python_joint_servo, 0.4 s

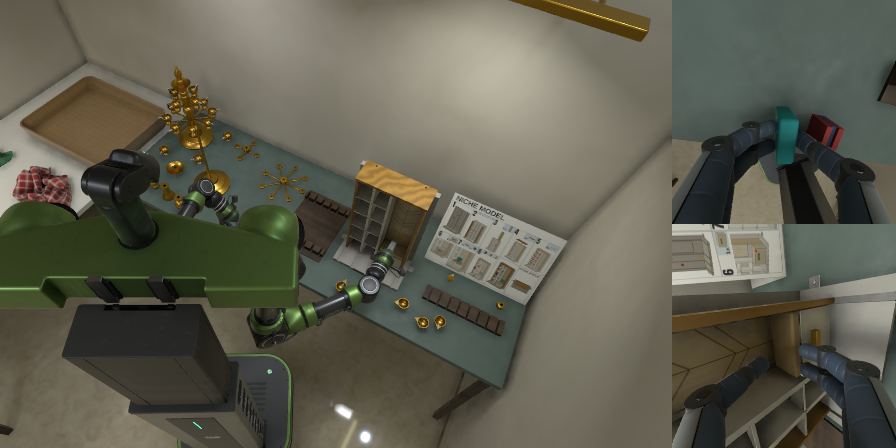R joints 66 -12 100 93 -36 88, 394 -606 940, 67 -38 -64, -55 33 -77, 33, tips 0 -25 145, 12 24 147, -12 24 147. L joints -16 23 63 48 -91 83, 545 -15 847, -5 -14 -99, -36 -92 15, 18, tips 0 19 146, 12 -16 147, -12 -16 147. Torso joints 709. Base. Camera -377 -296 2276, 56 -7 -83, -3 -100 6
right.servo_j([1.150, -0.203, 1.749, 1.615, -0.625, 1.529])
right.gripper.move(0.033)
right.move_thumb(0.000, -0.025, 0.145)
right.move_index(0.012, 0.024, 0.147)
right.move_middle(-0.012, 0.024, 0.147)
left.servo_j([-0.272, 0.399, 1.101, 0.839, -1.596, 1.449])
left.gripper.move(0.018)
left.move_thumb(0.000, 0.019, 0.146)
left.move_index(0.012, -0.016, 0.147)
left.move_middle(-0.012, -0.016, 0.147)
torso.move(0.709)
base.move(0.000, 0.000, 0.000)

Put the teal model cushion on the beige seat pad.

right.move_thumb(0.000, -0.025, 0.146)
right.move_middle(-0.012, 0.026, 0.147)
left.gripper.move(0.001)
left.move_thumb(0.000, 0.010, 0.143)
left.move_index(0.012, -0.009, 0.145)
left.move_middle(-0.012, -0.011, 0.144)
